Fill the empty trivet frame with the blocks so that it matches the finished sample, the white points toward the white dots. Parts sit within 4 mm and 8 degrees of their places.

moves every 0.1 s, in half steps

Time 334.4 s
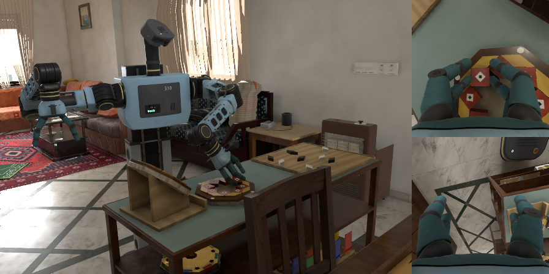C514 R368571546500600500589500546112t519434631i519566631m481566631r481434631e327549601 L523618564562577513491523403030t519523631i519477631m481477631r481524631e521551623

L502510504
L502506504m500508498
L502502504r500492497
hold
hold
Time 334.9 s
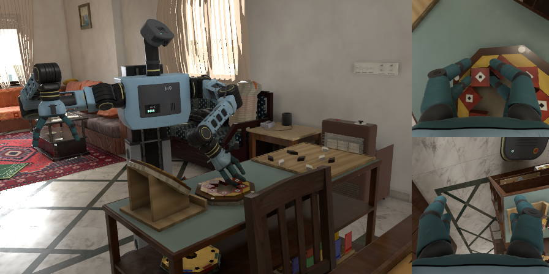C514 R368571546500600500589500546112t519434631i519566631m481566631r481434631e327549601 L523618565562577513491523403030t519523631i519477631m481477631r481524631e521552623

Lt500507500i500493500m500500499r500500498
L504500503m500499499r500501499
L504500505m500498500r500502499
L503500505m500497500r500502500
L502498510m500496501r500502500
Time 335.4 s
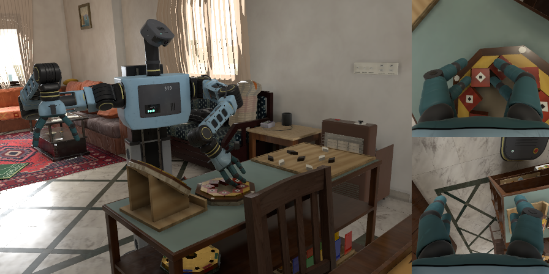C514 R368571546500600500589500546112t519434631i519566631m481566631r481434631e327549601 L523619565562578513491523403044t519530631i519470631m481475630r481526630e522552623

L502498513m500496501r500503501
L502496514m500496501r500503501
L502496514
L501496511
hold
